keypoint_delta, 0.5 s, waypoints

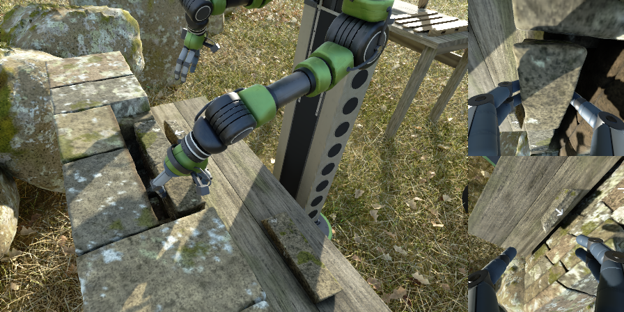R -135 461 955, -26 96 -11, -25 -18 -95, 93, tips 0 -56 145, 12 55 147, -12 54 147. L -98 518 478, -21 95 22, -88 -8 -47, 63, tips 0 40 145, 12 -41 147, -12 -40 147. Base. Camera 1389, 3 65 76, 100 -5 0

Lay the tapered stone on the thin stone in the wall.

R500500501501501498499499499t500500500i500501500m500501500 L502508498511501507487499494t500469492i500525495m500524495 B499500500
